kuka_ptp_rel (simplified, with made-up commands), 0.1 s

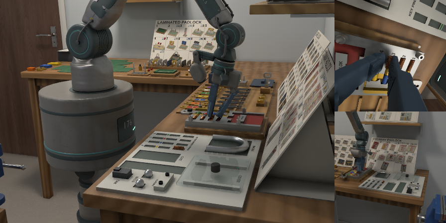R joints 7 35 110 -2 47 -96, 489 -59 58, -21 0 -98, -98 0 21, 12. Torso joints 210. Base. Camera 748 -1232 423, -32 90 -29, 95 32 -3

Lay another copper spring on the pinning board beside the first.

PTP_REL {A1 0.19, A2 -1.34, A3 2.35, A4 0.47, A5 -4.16, A6 -0.54}
